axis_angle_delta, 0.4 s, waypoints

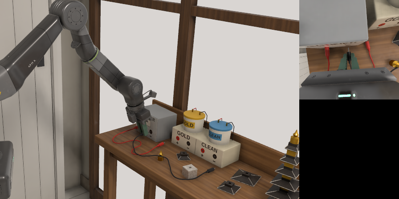R 684 213 45, 32 13 -94, 38 -93 0, 11. Camera 268 -1175 702, 28 90 -33, 96 -28 5

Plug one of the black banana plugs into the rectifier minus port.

position: 1.4 0.6 0.1; gripper: 0.0
